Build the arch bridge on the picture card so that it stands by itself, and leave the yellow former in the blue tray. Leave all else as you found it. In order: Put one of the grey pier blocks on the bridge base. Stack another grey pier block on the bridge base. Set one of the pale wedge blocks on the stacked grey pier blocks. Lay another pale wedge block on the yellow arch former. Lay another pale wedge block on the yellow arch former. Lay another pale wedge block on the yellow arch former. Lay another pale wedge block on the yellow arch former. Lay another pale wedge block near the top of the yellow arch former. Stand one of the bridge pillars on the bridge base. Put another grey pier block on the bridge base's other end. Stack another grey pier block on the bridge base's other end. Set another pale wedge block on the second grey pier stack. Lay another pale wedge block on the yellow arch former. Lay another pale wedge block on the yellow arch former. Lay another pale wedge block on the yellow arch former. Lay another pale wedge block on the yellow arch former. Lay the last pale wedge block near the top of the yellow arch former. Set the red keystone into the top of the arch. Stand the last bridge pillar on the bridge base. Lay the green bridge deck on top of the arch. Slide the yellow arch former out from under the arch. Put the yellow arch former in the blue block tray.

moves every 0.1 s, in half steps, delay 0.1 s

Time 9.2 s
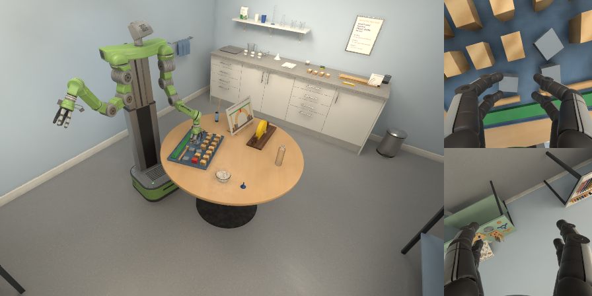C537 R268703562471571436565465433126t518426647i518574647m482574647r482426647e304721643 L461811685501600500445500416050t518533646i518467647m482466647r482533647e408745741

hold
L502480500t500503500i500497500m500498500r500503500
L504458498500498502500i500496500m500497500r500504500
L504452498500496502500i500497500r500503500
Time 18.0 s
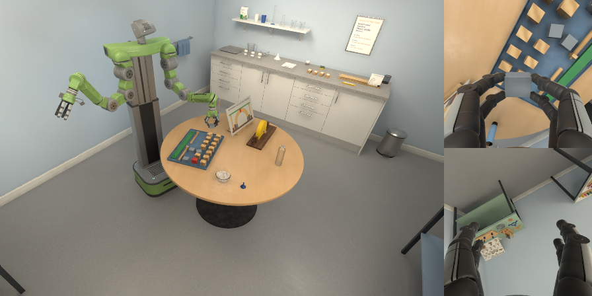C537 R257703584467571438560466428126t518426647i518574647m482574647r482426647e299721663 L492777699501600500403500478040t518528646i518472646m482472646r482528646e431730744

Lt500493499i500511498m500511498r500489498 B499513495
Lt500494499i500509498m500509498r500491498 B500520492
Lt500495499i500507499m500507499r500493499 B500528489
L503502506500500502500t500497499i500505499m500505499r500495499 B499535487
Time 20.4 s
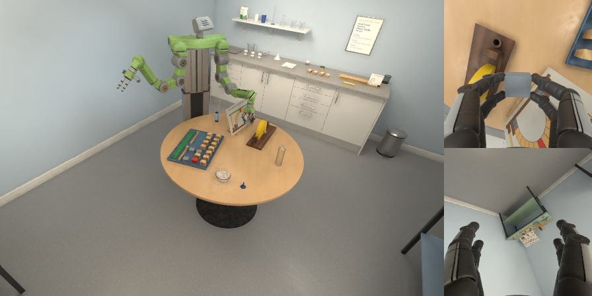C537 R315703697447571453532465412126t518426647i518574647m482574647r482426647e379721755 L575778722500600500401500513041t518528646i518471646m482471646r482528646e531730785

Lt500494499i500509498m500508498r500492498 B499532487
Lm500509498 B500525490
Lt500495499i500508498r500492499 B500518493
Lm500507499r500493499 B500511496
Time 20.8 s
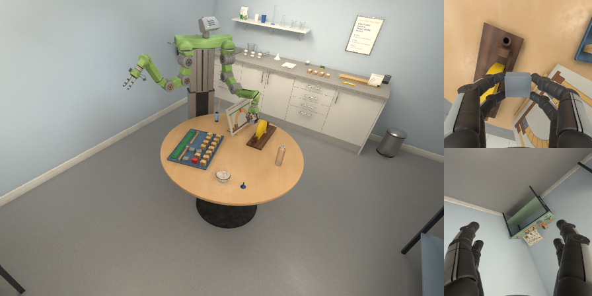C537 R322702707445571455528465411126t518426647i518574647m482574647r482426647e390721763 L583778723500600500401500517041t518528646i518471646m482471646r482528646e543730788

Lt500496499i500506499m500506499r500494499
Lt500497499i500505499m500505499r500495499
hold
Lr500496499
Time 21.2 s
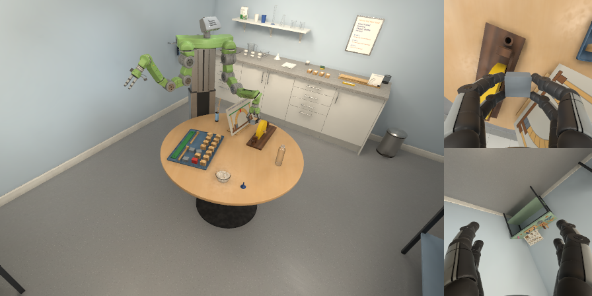C537 R323703708445571456528466410126t518426647i518574647m482574647r482426647e392721764 L584778723500600500401500517041t518529646i518471647m482471646r482528646e545730788

Lt500495499i500506499m500506499r500494499
Lt500494499i500509498m500509498r500491498
Lt500493499i500510498m500510498r500490498
Lm500509498
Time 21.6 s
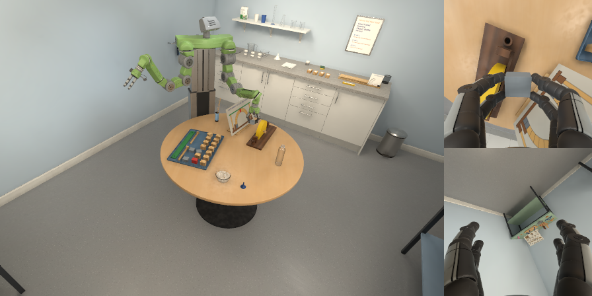C537 R323703708445571456528466410126t518426647i518574647m482574647r482426647e392721764 L583778723500600500401500517041t518528646i518471646m482471646r482528646e545730788

Lt500495498i500508498m500508498r500492498
Lt500496499i500506499m500505499r500495499
Lt500498499i500504499m500504499r500496499
L508504501500504500500
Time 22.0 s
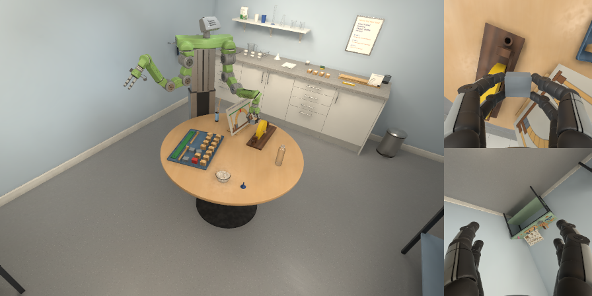C537 R323703708445571456528466410126t518426647i518574647m482574647r482426647e392721764 L583778723500600500401500517041t518529646i518471647m482471646r482529646e545730788

L517512496500510500500t500495499i500506499m500506499r500494499
L529520491500518500500t500493499i500510498m500509498r500490498
L542528486500526500500t500491498i500512497m500512497r500487497
L548534483498530500500t500492498r500488497
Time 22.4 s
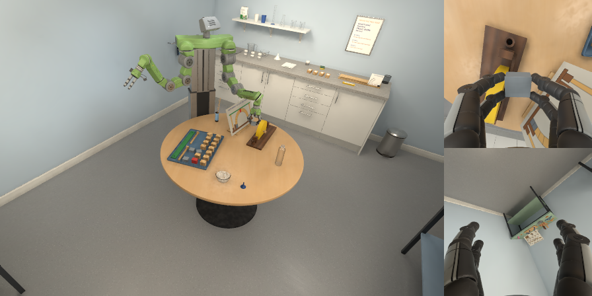C537 R323703708445571456528465410126t518426647i518574647m482574647r482426647e392721764 L588781721500600501404500527041t518528646i518471646m482471646r482528646e547731786

L546534483498530500500t500494499i500509498m500509498r500491498
L539528488498526500500t500496499i500507499m500507499r500494499
L529520493498518498500t500497499i500505499m500505499r500496499
L516512498498510498500t500498499i500504499m500504499r500497499
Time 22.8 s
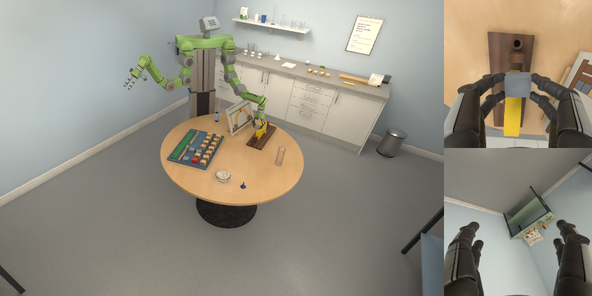C537 R323703708445571456528466410126t518426647i518574647m482574647r482426647e392721764 L597788718499600501411499545041t518528646i518471647m482471646r482528646e553730781

Li500503499m500503499
Lt500496499i500505499m500505499r500495499
Lt500492499i500510498m500510498r500489498
Lt500489497i500515496m500515496r500485496
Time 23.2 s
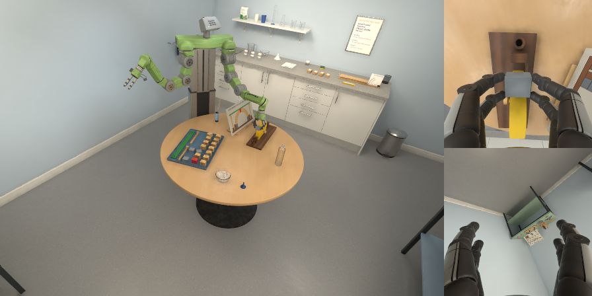C537 R323703708445571456528466410126t518426647i518574647m482574647r482426647e392721764 L598789717500600500412500548041t518529646i518471646m482471646r482529646e554730781

hold
Lt500492498i500512497m500512497r500489497
L500498500t500495499i500509498m500509498r500492498
Lt500496499i500507498m500507499r500494499
Lt500497499i500506499m500506499r500495499
Lm500505499
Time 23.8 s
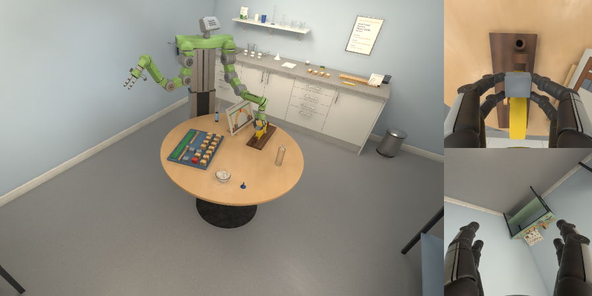C537 R323703708445571456528466410126t518426647i518574647m482574647r482426647e392721764 L598789717500600500412500548041t518528646i518471646m482471646r482528646e554730780

Lt500496499m500506499r500494499
L500502502t500493499i500510498m500510498r500490498
L500518502t500492498i500512497m500511497r500489497
L500534504498500502500
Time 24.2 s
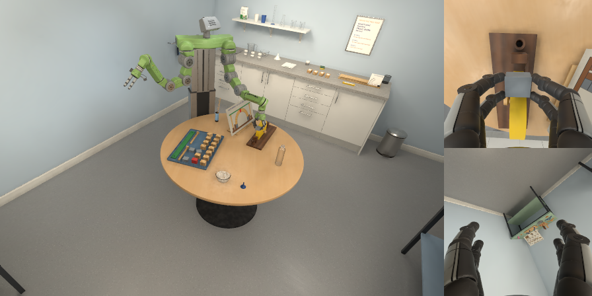C537 R323703708445571456528466410126t518426647i518574647m482574647r482426647e392721764 L598790717500600500412500548041t518528646i518471646m482471646r482528646e554730780

L500546504t500494498i500510498m500509498r500491498
L500550504498500502500t500495499i500508498m500507499r500493499
L500546504i500507498
L500534504496500500500
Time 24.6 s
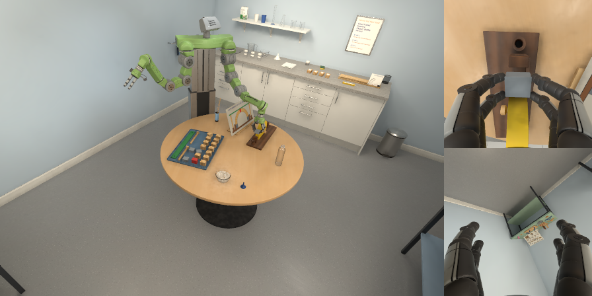C537 R323703708445571456528466410126t518426647i518574647m482574647r482426647e392721764 L598800717499600499412499548041t518528646i518472646m482471646r482528646e554732781

L500518504
hold
hold
hold
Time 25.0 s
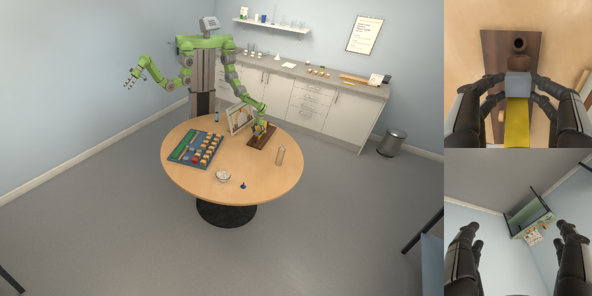C537 R323703708445571456528466410126t518426647i518574647m482574647r482426647e392721764 L598803717499600498412500548041t518528646i518471646m482471646r482528646e554734782

hold
L500506500
L500514500502498500500t500495499i500507499m500507499
L500522500
L500524500
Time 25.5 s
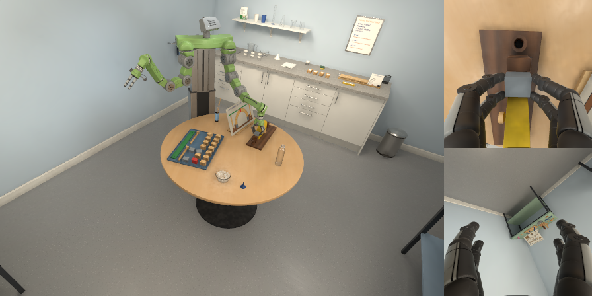C537 R323703708445571456528466410126t518426647i518574647m482574647r482426647e392721764 L598805717499600498412500547041t518528646i518471646m482471646r482528646e554734781

L500528502r500494499
L500530502t500496499i500506499m500506499
L500532502r500495499
L502530502t500497499i500505499m500505499
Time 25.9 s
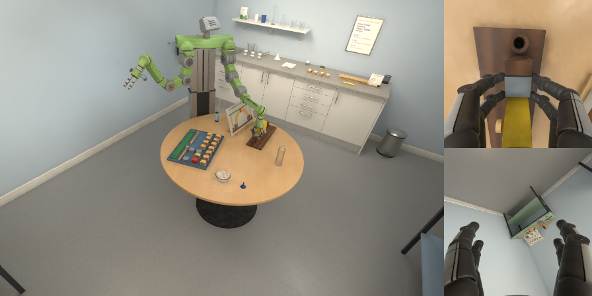C537 R323703708445571456528466410126t518426647i518574647m482574647r482426647e392721764 L597811717499600499412499547041t518528646i518471646m482471647r482529646e555734780

L500528502t500496499
L500524502i500506499r500494499
L498520502t500494499i500508498m500507498r500492498
L500514502498500498500m500508498r500491498
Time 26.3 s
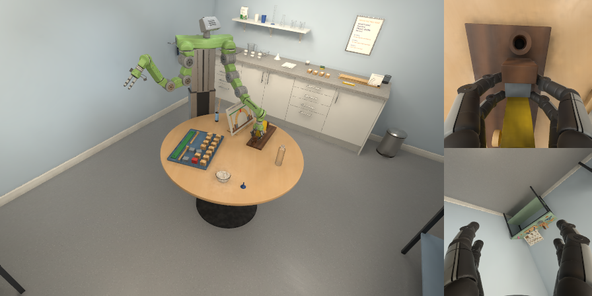C537 R323703708445571456528466410126t518426647i518574647m482574647r482426647e392721764 L597817717499600499412499547041t518529646i518471646m482471647r482529646e556733778

L500508502
Lr500492499
hold
Lt500495499i500506499m500506499r500494499
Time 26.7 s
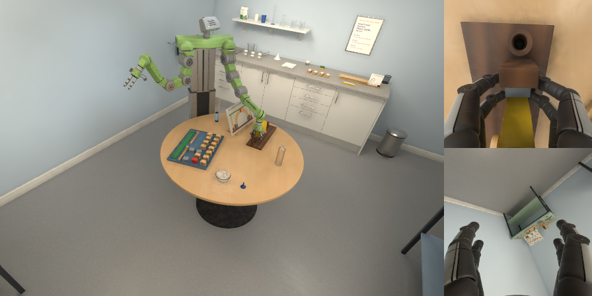C537 R323703708445571456528465410126t518426647i518574647m482574647r482426647e392721764 L597819717500600499412500547041t518528646i518472646m482472646r482528646e556733778

Lt500497499i500504499m500504499r500495499
Lt500499500i500502500m500502500r500498500
Lt500501500i500499500m500499500r500501500
Lt500501500i500499500m500499500
Lt500502500i500498500m500498500r500502500
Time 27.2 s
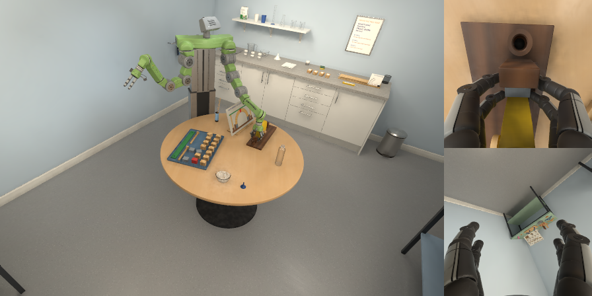C537 R323703708445571456528466410126t518426647i518574647m482574647r482426647e392721764 L597819717500600499412500547042t518529646i518471647m482470647r482529646e556733778

Lt500503500i500498500m500498500r500503500
Lt500503500i500497500m500497500r500505501
Lr500506501
Lm500499500r500506501
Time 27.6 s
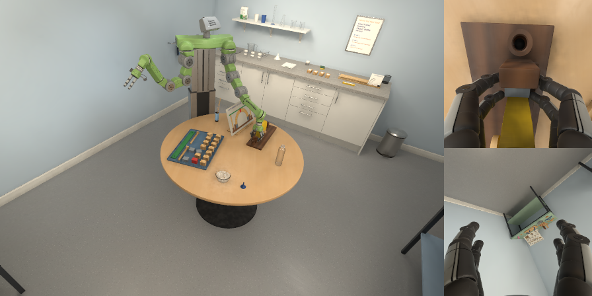C537 R323703708445571456528466410126t518426647i518574647m482574647r482426647e392721764 L597819716500600499412500547049t518533646i518468646m482467647r482530646e556733778

Lr500506501
hold
Lr500505501
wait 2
L500484504
L500464504r500505501
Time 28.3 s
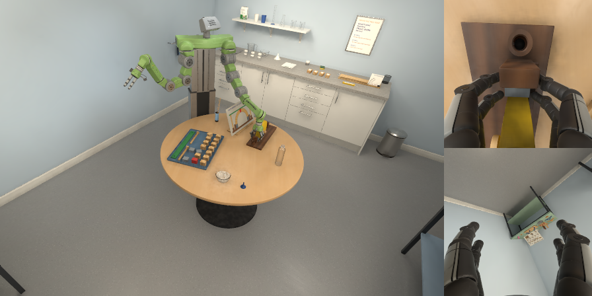C537 R323703708445571456528466410126t518426647i518574647m482574647r482426647e392721764 L597819717500600499412500547050t518533646i518467646m482467647r482534647e556733778

L502442500500500500500m500499500r500501500
L500430502m500499500r500498499
L494420501m500499500r500497499
L479418504m500501500
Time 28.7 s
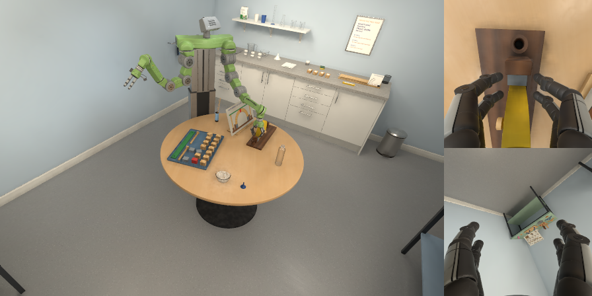C537 R323703708445571456528466410126t518426647i518574647m482574647r482426647e392721764 L597807717500600498412501547050t518533646i518467646m482466647r482535647e554734781

L453426505502498502500m500501500e473504511
L425446506e460516516
L413484505502498500500e456520519
L415516505502496500500
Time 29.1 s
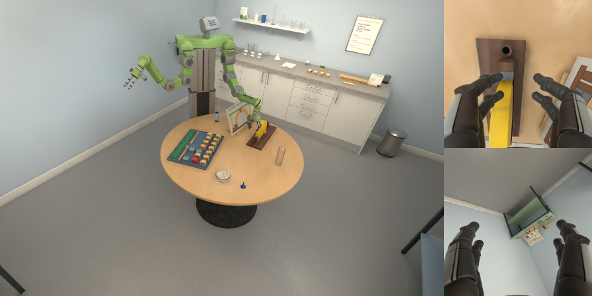C537 R323703708445571456528466410126t518426647i518574647m482574647r482426647e392721764 L585793717500600498411501546050t518533646i518467646m482467647r482534646e548736784

L437534505
L461534504
L484520502
L496508504
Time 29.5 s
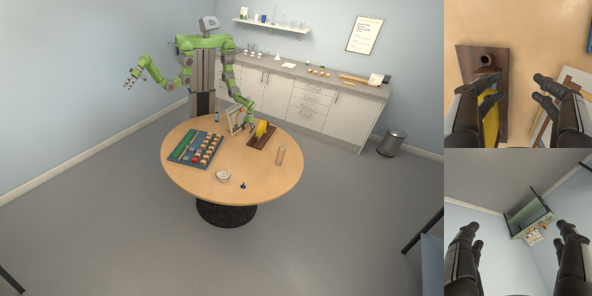C537 R323703708445571456528466410126t518426647i518574647m482574647r482426647e392721764 L573800718500600499410500545050t518533646i518467646m482467647r482534646e541739788

hold
hold
hold
B501495501
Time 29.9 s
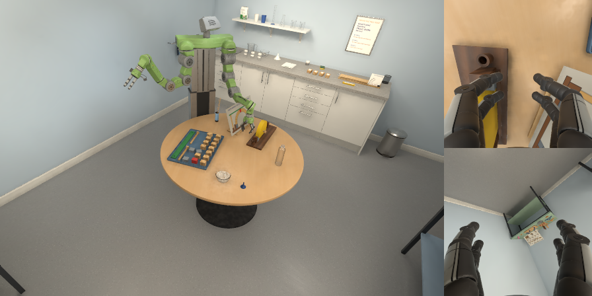C537 R323703708445571456528466410126t518426647i518574647m482574647r482426647e392721764 L573800718500600499410500545050t518533646i518467646m482467647r482534646e541740788

B502486502
B503476503
B504467503
B505458504
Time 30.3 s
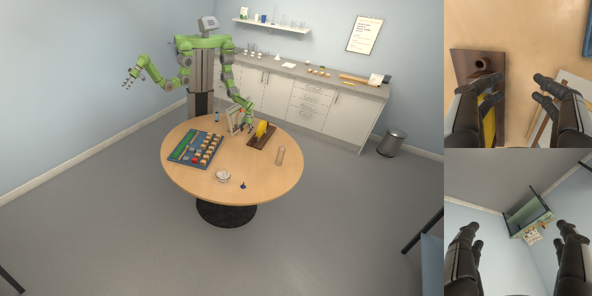C537 R319702705445571455529465411126t518426647i518574647m482574647r482426647e388721762 L569800716499600499410499544050t518533646i518467646m482467647r482534646e536740786

B506451505
B506447506
B507444507
B507442507
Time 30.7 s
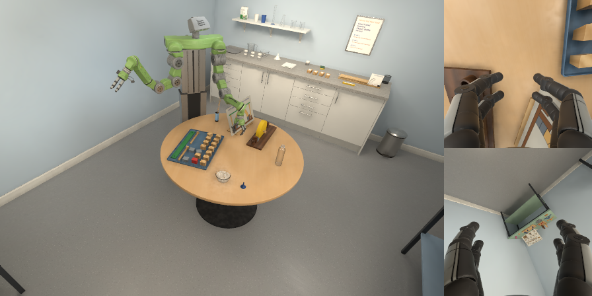C537 R300703692446571455530466411126t518426647i518574647m482574647r482426647e371721752 L550800708500600499410500543050t518533646i518467646m482467647r482534646e519740778

B507442506
B507445506
B506450506
B505455505
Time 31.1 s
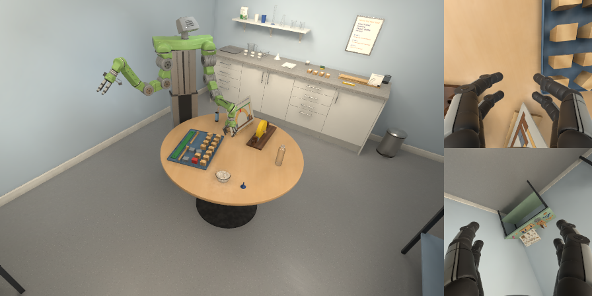C537 R281703678447571454532466412126t518426647i518574647m482574647r482426647e350721739 L531800698500600499409500541050t518533646i518467646m482467647r482534646e498740769

B504462504
B504470503
B503480502
B501490501
